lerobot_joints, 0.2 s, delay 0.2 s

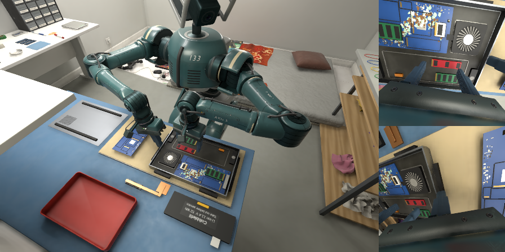R joints 91 12 -92 96 -83 70 -111, 392 86 36, -8 32 -94, 23 -92 -33, 0. L joints 92 57 -88 132 94 -92 82, 334 194 56, 0 0 -100, 14 -99 0, 75. Torso joints 247. Base. Camera 689 463 637, -55 -41 -73, -61 80 0
{"right_j1.pos": 90.6, "right_j2.pos": 12.3, "right_j3.pos": -92.5, "right_j4.pos": 96.3, "right_j5.pos": -83.0, "right_j6.pos": 69.6, "right_j7.pos": -111.5, "right_grip.pos": 0, "left_j1.pos": 92.5, "left_j2.pos": 57.1, "left_j3.pos": -87.8, "left_j4.pos": 131.6, "left_j5.pos": 93.8, "left_j6.pos": -92.4, "left_j7.pos": 82.4, "left_grip.pos": 68, "t1.pos": 246.7, "forward.pos": 0.0, "left.pos": 0.0, "turn_left.pos": 0.0}

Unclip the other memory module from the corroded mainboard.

{"right_j1.pos": 90.3, "right_j2.pos": 11.8, "right_j3.pos": -92.4, "right_j4.pos": 96.2, "right_j5.pos": -83.1, "right_j6.pos": 68.7, "right_j7.pos": -111.4, "right_grip.pos": 0, "left_j1.pos": 91.3, "left_j2.pos": 64.3, "left_j3.pos": -86.0, "left_j4.pos": 129.9, "left_j5.pos": 94.0, "left_j6.pos": -93.6, "left_j7.pos": 47.3, "left_grip.pos": 33, "t1.pos": 246.5, "forward.pos": -0.1, "left.pos": 0.0, "turn_left.pos": 0.0}
